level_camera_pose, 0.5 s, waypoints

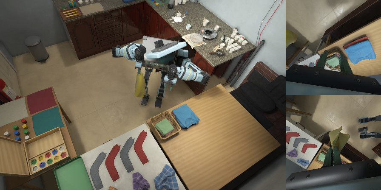R -1 1187 1045, -4 99 -17, 23 17 96, 4. L 269 1371 1006, -10 94 -32, 95 -1 -31, 36. Base. Camera 2361, 2 83 56, 100 -3 0
R500797511496599483523517596004 L567843501490594468595499469036 B500500500

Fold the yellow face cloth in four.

R499797511496598483523517596000 B466524533
